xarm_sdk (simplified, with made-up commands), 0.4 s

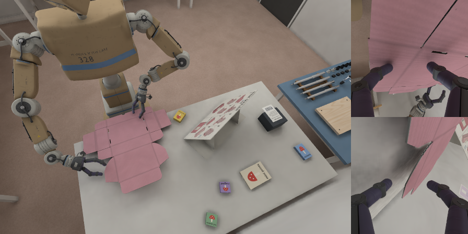R 591 -177 63, 49 79 -38, -30 56 77, 60, tips 0 -38 146, 0 38 146. L 291 92 8, 50 -49 -71, 86 40 33, 58, tips 0 38 146, 0 -37 146. Base. Camera 918 99 1023, -44 20 -88, 37 93 2
right.set_servo_cartesian([590.8, -176.5, 63.3, 116.1, 30.4, 162.3])
right.set_gripper_position(405)
right.move_thumb(0.0, -38.5, 146.1)
right.move_index(0.0, 38.1, 146.3)
left.set_servo_cartesian([291.0, 91.9, 8.2, 155.2, 38.5, 99.0])
left.set_gripper_position(393)
left.move_thumb(0.0, 38.2, 146.0)
left.move_index(0.0, -36.8, 146.1)
base.move(0.0, 0.0, 0.0)

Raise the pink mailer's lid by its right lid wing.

right.set_servo_cartesian([590.4, -171.1, 63.4, 116.2, 30.4, 162.3])
right.set_gripper_position(406)
right.move_thumb(0.0, -38.3, 146.1)
right.move_index(0.0, 38.5, 146.4)
left.set_servo_cartesian([291.1, 91.7, 7.1, 155.2, 38.5, 99.0])
left.set_gripper_position(408)
left.move_thumb(0.0, 37.8, 146.0)
left.move_index(0.0, -38.9, 147.1)
base.move(-0.2, 0.1, 0.0)
